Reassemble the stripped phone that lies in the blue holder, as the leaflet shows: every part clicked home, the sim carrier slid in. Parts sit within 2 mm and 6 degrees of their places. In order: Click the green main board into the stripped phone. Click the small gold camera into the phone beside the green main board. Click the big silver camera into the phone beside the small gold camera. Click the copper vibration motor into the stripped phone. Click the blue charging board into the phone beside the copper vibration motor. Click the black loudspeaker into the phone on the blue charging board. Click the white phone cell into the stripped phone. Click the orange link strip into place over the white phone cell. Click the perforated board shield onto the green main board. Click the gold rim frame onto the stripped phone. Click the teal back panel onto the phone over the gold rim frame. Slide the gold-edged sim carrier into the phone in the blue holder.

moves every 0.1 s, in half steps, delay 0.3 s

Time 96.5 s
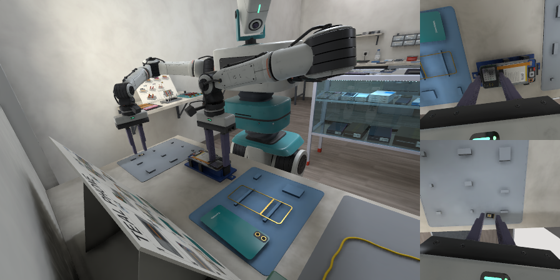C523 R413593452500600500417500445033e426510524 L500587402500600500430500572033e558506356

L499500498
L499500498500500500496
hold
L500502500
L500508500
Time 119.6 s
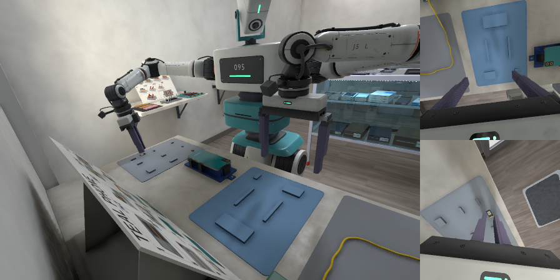C523 R415593453518598505473500596020e425511520 L545570363500600500430500571128e619508357

R501500502504450494500
R500500500503472497500
R500500500502492499500
hold
hold
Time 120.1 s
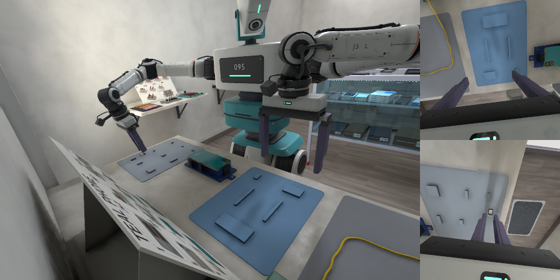C523 R416592454520596519430500571020e425511511 L545570363500600500430500571128e619507357

R501506504
R504512505
R504516505
R503516503
R503516503
R503512501
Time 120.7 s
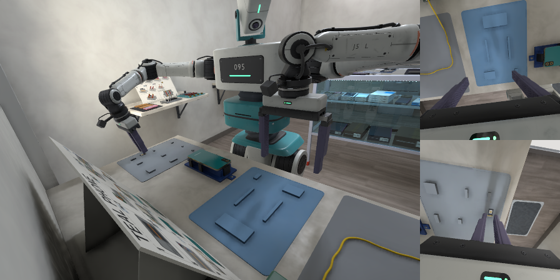C523 R416594454519596519430500571020e425512511 L545570363500600500430500571128e619507357

R500506500
R500504500500500500497
hold
hold
hold
R500506500500500500497
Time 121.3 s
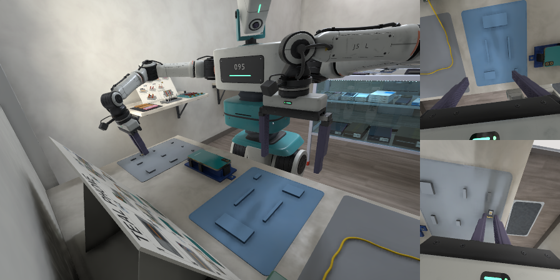C523 R417596455519596519430500571020e425513511 L545570363500600500430500571128e619507357

hold
R500504500500500500497
hold
hold
hold
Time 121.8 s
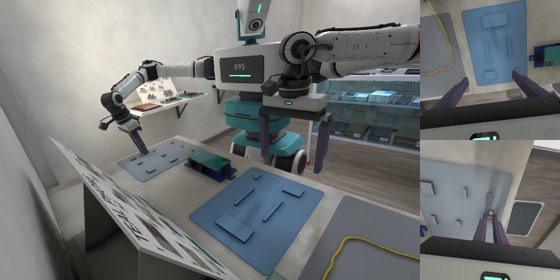C523 R417596455519596519430500571014e425513511 L545570363500600500430500571128e619507357

R500504500500500500493
R498504501501500497493
R498504501509500491493
R498500501518500484500
R500490500513500487500
R502474499e501486489
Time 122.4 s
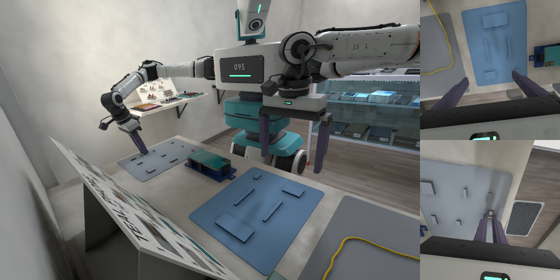C523 R417596455521596520430500571013e425513509 L545570363500600500430500571128e619507357

R506448498e502470506
R517436494e503468508
R552454479e503480501
R585478465e503488489
R599492463e504488480
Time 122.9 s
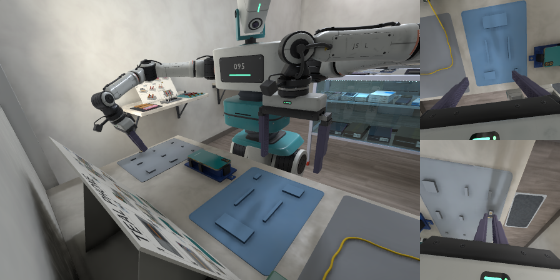C523 R417588454527592527430500571013e425509505 L545570363500600500430500571128e619507357

R601494460
R601496460
R603496462
R603496460e510494454
R601496460e515488449
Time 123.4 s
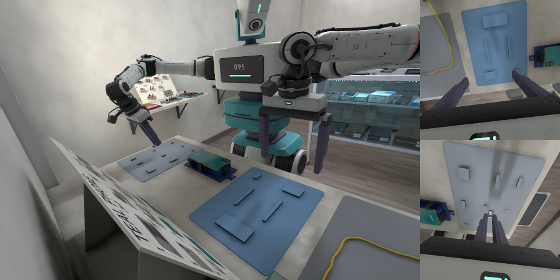C523 R442583445527592527430499571013e426506499 L545570363500600500430500571128e619507357

R601496460
R601496462
R601496460
R601496460e531492435
R601498460498500501500
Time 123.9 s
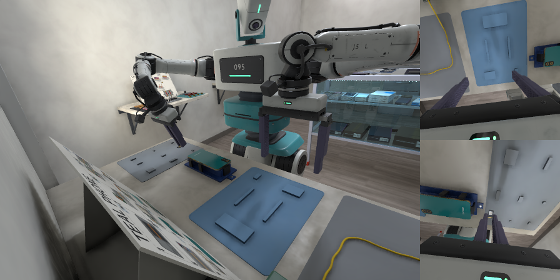C523 R470582434527592527430499571013e431505484 L545570363500600500430500571128e619508357

R601496460
R599496463
R589500464
R561514469e536506456
R532528477
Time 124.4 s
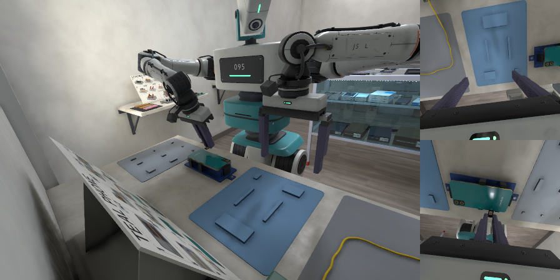C523 R498581423526593527430499571013e442503465 L545570363500600500430500571128e619507357

R508530485
R494526489
R492516494
hold
hold
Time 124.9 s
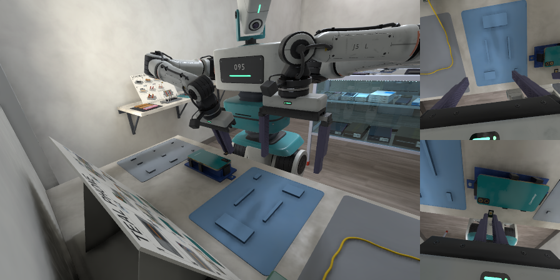C523 R510586417527593527430500571013e448507457 L545570363500600500430500571128e619508357

hold
R497500497
R494500496
R496500495
R496500495
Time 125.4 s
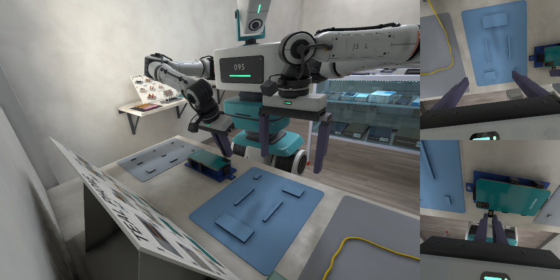C523 R508588416527593526430500571013e448507457 L545570363500600500430500571128e619508357

R497500497
R497500497
R497500497
hold
hold
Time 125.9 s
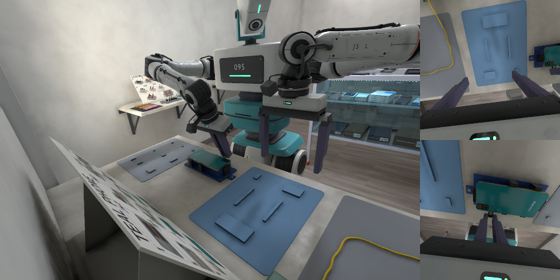C523 R507588415527593527430500571013e448508457 L545570363500600500430500571128e619508357

R499500498
R497500497
R497500497
R497500497500500500510
R497500499500500500508
hold
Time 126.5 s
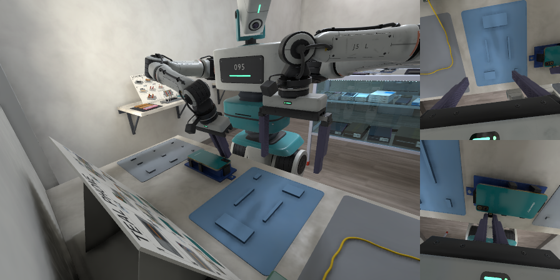C523 R507588414527593527430500571013e448508457 L545570363500600500430500571128e619508357

hold
R500500500499500503500
R503502503489500512500
R506504506479500520500
R509504509477500525500e508450506
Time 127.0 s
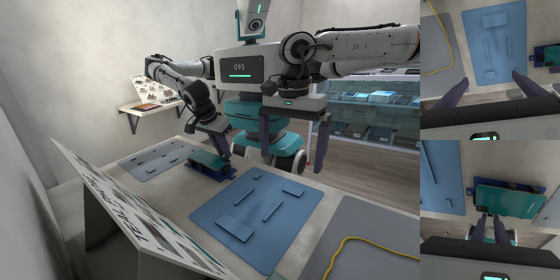C523 R506588414526593526430500571021e448508457 L545570363500600500430500571128e619508357

R509504509475500525500e519444500
R509504508475500525500e525446498
R509504508478500522500e526454496
R504502505487500513500
R501500502
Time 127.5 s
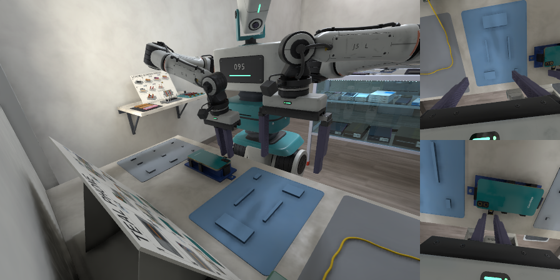C523 R509589416504600504430500571021e452495458 L545570363500600500430500571128e619508357

hold
R500500500500500500487
hold
hold
hold
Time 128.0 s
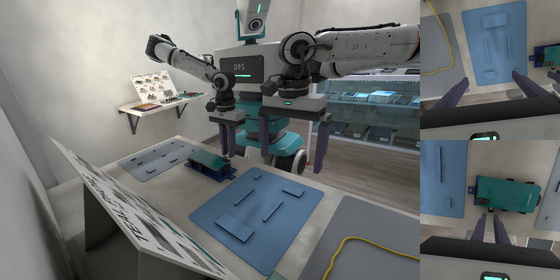C523 R509589417498600498430500571021e454491457 L545570363500600500430500571128e619507357

hold
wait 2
R497500497
R493500492
R491500491
R491500491
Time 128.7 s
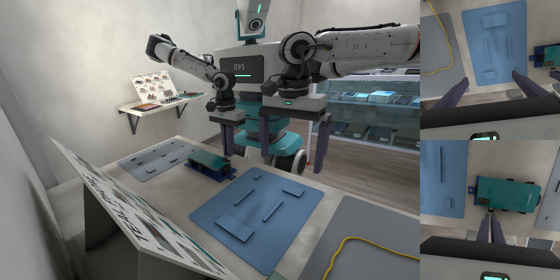C523 R509589416498600498430500571007e454491457 L545570363500600500430500571128e619507357

R491500491
R491500491
R491500492
R494500494
R494500496
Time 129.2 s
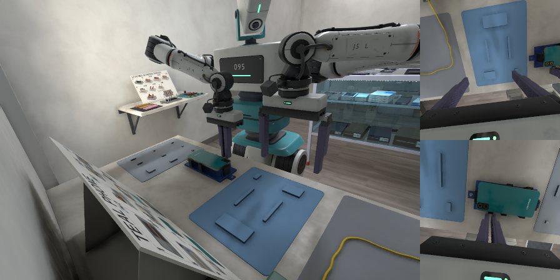C523 R507589414498600499430500571007e453492457 L545570363500600500430500571128e619507357

hold
R494500496500500500500
hold
hold
R501496502
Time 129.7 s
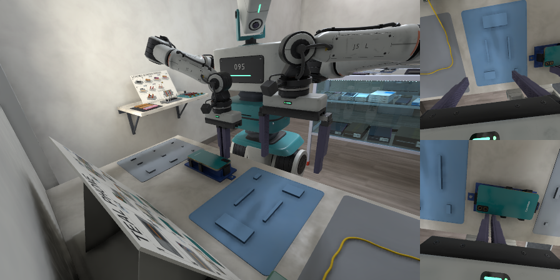C523 R506589413499600499430500571007e453493458 L545570363500600500430500571128e619507357

R504488507499500503540
R502466512498500501540
R489450516500500500540
R459458535500500500540e466472551
R434476556502500499540e449480574
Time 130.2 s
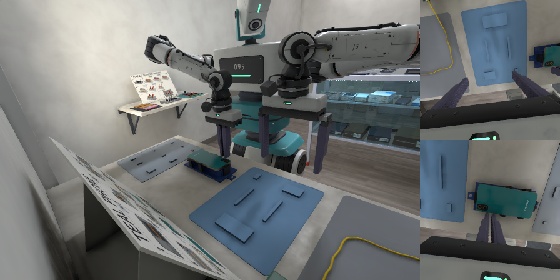C523 R506585414499600498430500571007e452491459 L545570363500600500430500571128e619507357

R422486564502500499540e442490587
R422486564502500499540
R424486563502500499540
R424488563503500501540
R422488564e468504601
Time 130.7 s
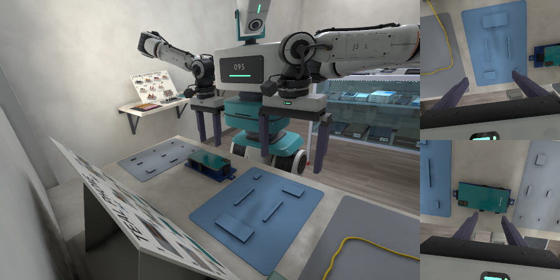C523 R489578428499600498430501571088e439486480 L545570363500600500430500571128e619508357

R422486564e473508608
R424486563e481514607
R422486564e489520607
R422486564502500499500e497528604
R422486564e504530602
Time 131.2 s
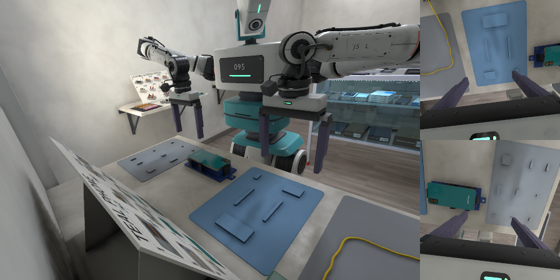C523 R468574446500600498430501571128e430489510 L545570363500600500430500571128e619507357

R425488561
R432488554
R448490540
R465494527
R481498513
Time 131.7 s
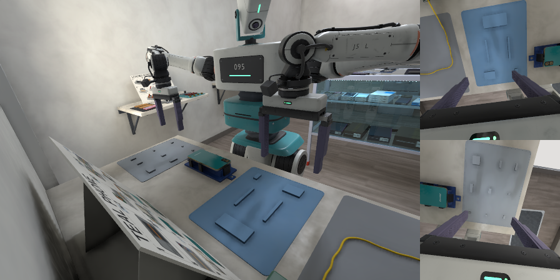C523 R448570463501600498430502571128e431499537 L545570363500600500430500571128e619507357

R495500504503500501500
hold
hold
hold
hold
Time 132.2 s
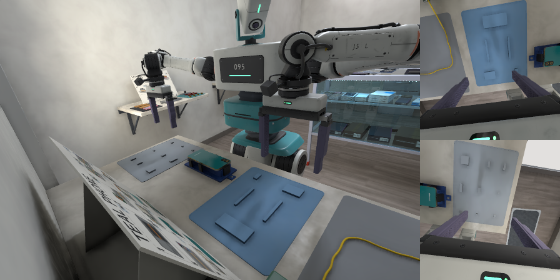C523 R443570467500600500430500571128e432501541 L545570363500600500430500571128e619507357

hold
hold
hold
hold
hold
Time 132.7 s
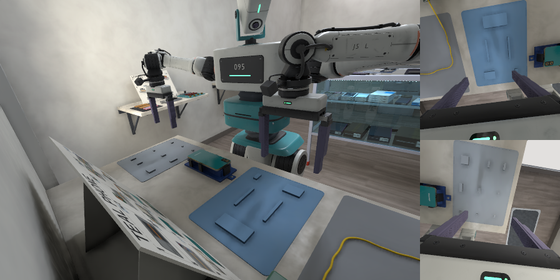C523 R443570467500600500430500571128e432501541 L545570363500600500430500571128e619507357

hold
hold
hold
hold
hold
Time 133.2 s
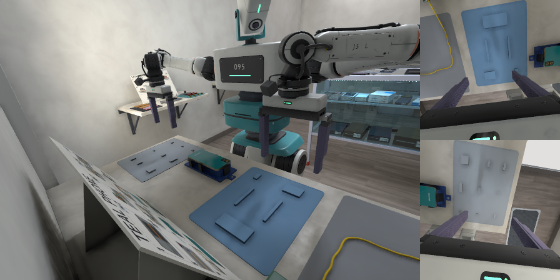C523 R443570467500600500430500571128e432501541 L545570363500600500430500571128e619507357

done
